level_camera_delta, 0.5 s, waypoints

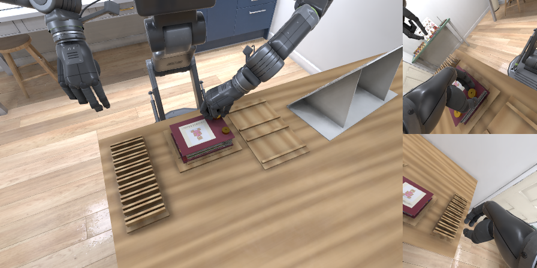R -245 358 384, 0 100 0, 32 0 -95, 10, tips 15 34 124, 24 59 125, 7 59 125, -10 40 66, -22 39 60. L 48 495 470, -1 100 0, 100 1 4, 25, tips 16 -26 124, 24 -66 125, 6 -67 125, -10 -41 57, -22 -41 52. Base. Camera 556, 0 79 62, 100 0 0

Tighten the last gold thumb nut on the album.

R499500499500500500499t501500500m500501500r500500500l500499499 L499500500499423500502t499501500i500499500m500499500r500501507l501502507 B500500500
